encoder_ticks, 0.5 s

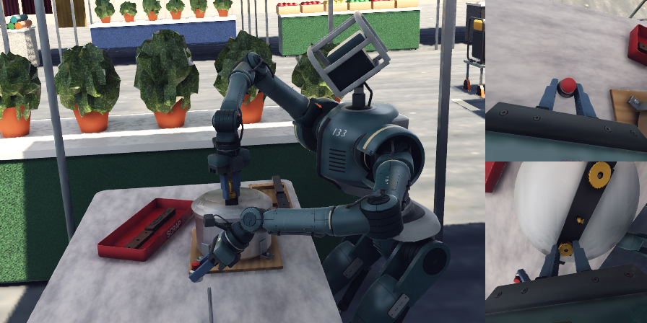R joints 133 2 -126 86 -40 69 131, 436 18 197, -1 0 -100, -95 -32 1, 25. L joints 80 57 -91 102 -123 39 36, 597 220 80, 68 -30 -67, -40 -92 0, 31. Torso joints 259. Base. Camera 887 1583 793, -28 -91 -30, -95 31 -5
3566,2067,615,3027,1597,2833,3537,25,2963,2699,1011,3207,651,2491,2453,31,259,0,0,2048

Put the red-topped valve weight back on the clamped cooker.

3566,2068,615,3028,1597,2833,3537,46,2963,2700,1011,3208,651,2491,2454,0,259,0,0,2048
